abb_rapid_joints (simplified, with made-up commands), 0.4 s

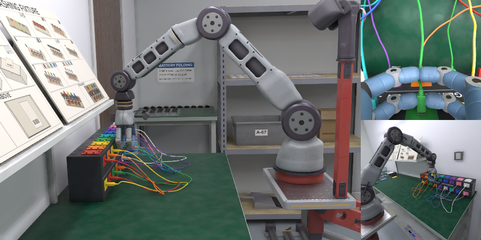R joints 11 36 90 0 55 -100, 882 -121 115, 0 0 -100, 3 100 0, 0, tips 19 -8 130, 18 5 130, -18 12 129, -18 -12 130. Torso joints 403. Base. Camera 656 1374 476, 2 -99 -17, -100 -1 -2
MoveAbsJ [11.4,36.1,89.5,0.0,54.5,-99.8], v10, fine, tool0;
g_MoveTo 0.0;
Set_thumb [18.9,-7.7,130.1];
Set_index [18.4,4.7,130.3];
Set_middle [-18.4,11.9,129.3];
Set_ring [-18.4,-11.8,129.5];
Set_torso [403.4];
Set_base [0.0,0.0,0.0];

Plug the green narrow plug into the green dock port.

MoveAbsJ [11.2,37.0,87.6,0.0,55.2,-99.6], v20, fine, tool0;
Set_thumb [18.8,9.9,116.7];
Set_index [18.4,-21.8,107.6];
Set_middle [-18.4,-13.2,110.7];
Set_ring [-18.4,14.4,110.7];
